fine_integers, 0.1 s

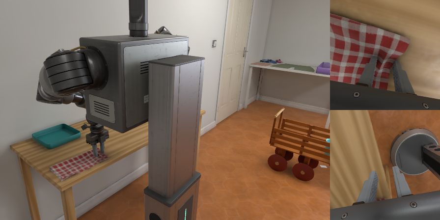R 285 -318 163, 0 6 -100, -100 3 0, 30. L 407 -69 15, 0 -1 -100, -3 -100 1, 32. Base. Camera -520 623 692, 55 -76 -36, -80 -60 3
28450,-31783,16321,-21511,22265,722,3000,40710,-6887,1480,31354,-506,-41,3157,0,0,0

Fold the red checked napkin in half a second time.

28448,-31784,16321,-21512,22266,721,3000,40722,-6895,2065,31270,-505,-24,3157,0,0,3
